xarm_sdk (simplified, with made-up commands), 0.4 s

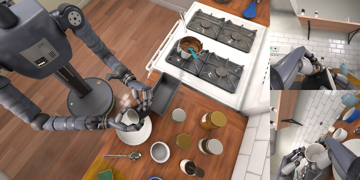R 629 135 153, 11 97 22, 99 -12 1, 69, tips 16 5 124, 21 89 125, 4 90 125, -13 88 122, -27 83 111. L 644 176 199, 82 -46 -35, -56 -47 -68, 0, tips 14 -41 122, 21 -50 125, 6 -49 124, -12 -43 120, -28 -49 109. Camera 722 52 754, -28 25 -93, 70 72 -2
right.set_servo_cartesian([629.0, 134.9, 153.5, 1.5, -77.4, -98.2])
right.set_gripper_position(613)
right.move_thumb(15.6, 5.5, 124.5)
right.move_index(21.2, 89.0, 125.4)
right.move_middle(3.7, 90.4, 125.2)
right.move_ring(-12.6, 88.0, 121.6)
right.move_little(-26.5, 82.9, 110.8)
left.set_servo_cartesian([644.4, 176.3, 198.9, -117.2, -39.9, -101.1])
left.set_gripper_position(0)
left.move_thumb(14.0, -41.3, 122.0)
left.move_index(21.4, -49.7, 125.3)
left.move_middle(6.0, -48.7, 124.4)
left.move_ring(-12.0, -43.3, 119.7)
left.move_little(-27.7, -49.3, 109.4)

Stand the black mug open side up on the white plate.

right.set_servo_cartesian([628.9, 134.4, 153.7, 1.4, -77.4, -98.2])
right.set_gripper_position(479)
right.move_thumb(18.2, 51.4, 114.2)
right.move_index(20.3, 64.9, 123.5)
right.move_middle(4.0, 76.6, 124.1)
right.move_ring(-12.5, 81.7, 121.6)
right.move_little(-27.4, 86.7, 109.4)
left.set_servo_cartesian([636.2, 185.4, 201.8, -117.4, -40.0, -100.9])
left.set_gripper_position(180)
left.move_thumb(14.3, -24.6, 123.4)
left.move_index(21.4, -65.7, 125.6)
left.move_middle(6.1, -63.1, 124.8)
left.move_ring(-12.6, -60.5, 121.2)
left.move_little(-28.2, -65.4, 109.3)
